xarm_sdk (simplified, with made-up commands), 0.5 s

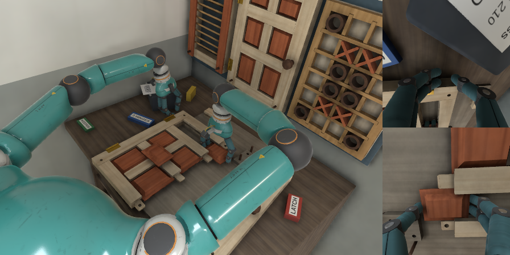R 552 -209 29, 0 -2 -100, 40 92 -2, 84, tips 0 -53 146, 12 49 147, -12 49 147. L 692 19 39, 10 -27 -96, 91 -37 19, 18, tips 0 18 146, 12 -17 147, -12 -17 147. Base. Camera -165 -346 742, 72 24 -65, 36 -93 6
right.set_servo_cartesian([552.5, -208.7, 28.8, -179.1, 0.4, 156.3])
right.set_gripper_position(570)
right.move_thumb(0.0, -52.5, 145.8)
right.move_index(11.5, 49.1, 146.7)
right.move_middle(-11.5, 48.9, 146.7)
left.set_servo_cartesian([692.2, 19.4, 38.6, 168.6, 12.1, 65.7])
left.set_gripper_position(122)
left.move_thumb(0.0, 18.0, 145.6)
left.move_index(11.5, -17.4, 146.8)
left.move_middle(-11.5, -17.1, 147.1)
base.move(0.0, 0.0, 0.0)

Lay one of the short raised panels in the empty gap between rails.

right.set_servo_cartesian([578.3, -152.2, 27.8, -179.0, 0.3, 156.4])
right.set_gripper_position(468)
right.move_thumb(0.0, -39.5, 145.8)
right.move_index(11.5, 40.1, 146.7)
right.move_middle(-11.5, 39.9, 146.8)
left.set_servo_cartesian([692.6, 19.7, 38.5, 168.6, 12.1, 65.7])
left.set_gripper_position(123)
left.move_thumb(0.0, 17.9, 145.1)
left.move_index(11.5, -17.8, 146.7)
left.move_middle(-11.5, -17.4, 146.5)
base.move(-0.1, -0.2, 0.0)
